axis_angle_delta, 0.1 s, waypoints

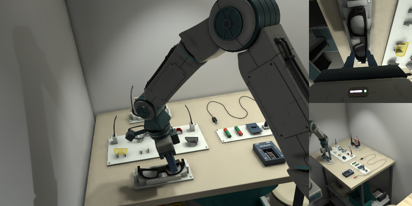R 463 234 47, 0 -20 -98, 100 0 0, 36. Camera -210 304 621, 88 -5 -46, -11 -99 -11

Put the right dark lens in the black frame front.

position: 0.1 0.1 0.2; rotation: 0.08 -0.12 -0.99 0.5; gripper: 3.3
